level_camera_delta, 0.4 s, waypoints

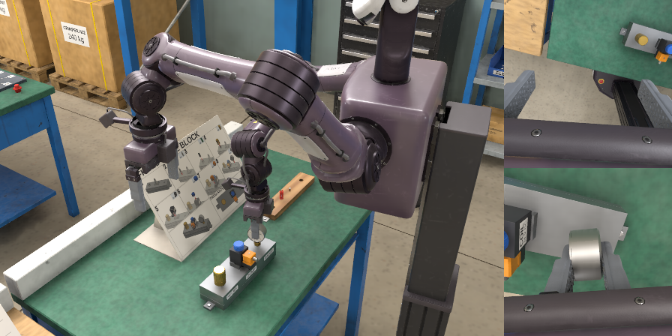R -3 961 1163, 0 100 0, 27 0 96, 26. L -200 595 857, 0 100 0, 41 0 91, 110. Base. Camera 1064, -1 54 84, 100 2 0

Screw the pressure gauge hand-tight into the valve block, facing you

R501500500500499500540 L500500500 B500500500
